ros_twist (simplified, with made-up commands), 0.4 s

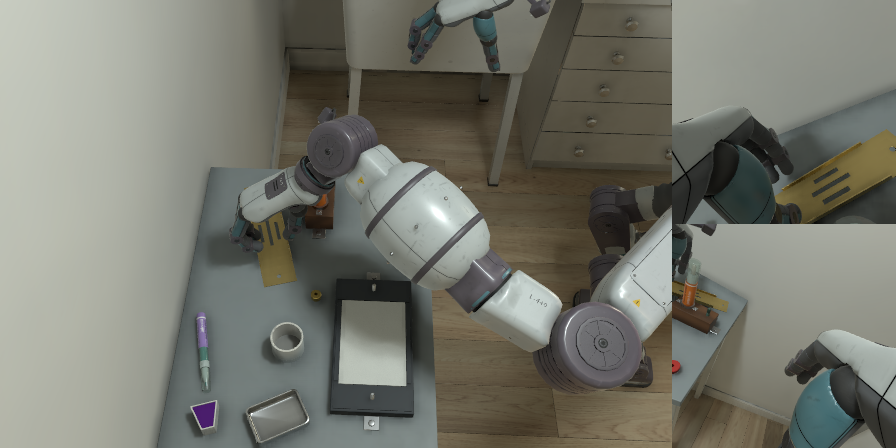R 598 65 177, 0 0 -100, 100 0 0, 119, tips 21 -14 152, 30 130 154, 6 130 155. L 854 438 58, 0 0 -100, -91 -42 0, 35, tips 22 -31 152, 33 -86 154, 9 -87 153. Base. Camera 608 1097 1054, 12 -57 -81, -98 -20 0

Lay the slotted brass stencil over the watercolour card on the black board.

right_twist: {linear: {x: 0.000, y: 0.000, z: 0.000}, angular: {x: 0.00, y: 0.00, z: 0.00}}
right_gripper: {position: 0.119}
right_thumb: {thumb_x: 0.000, thumb_y: 0.000, thumb_z: 0.000}
right_index: {index_x: 0.000, index_y: 0.000, index_z: 0.000}
right_middle: {middle_x: 0.000, middle_y: 0.000, middle_z: 0.000}
left_twist: {linear: {x: 0.017, y: -0.030, z: -0.009}, angular: {x: 0.00, y: 0.00, z: 0.00}}
left_gripper: {position: 0.045}
left_thumb: {thumb_x: -0.003, thumb_y: 0.047, thumb_z: 0.010}
left_index: {index_x: 0.002, index_y: -0.025, index_z: 0.005}
left_middle: {middle_x: 0.002, middle_y: -0.024, middle_z: 0.008}
cmd_vel: {linear: {x: 0.000, y: 0.000}, angular: {z: 0.000}}
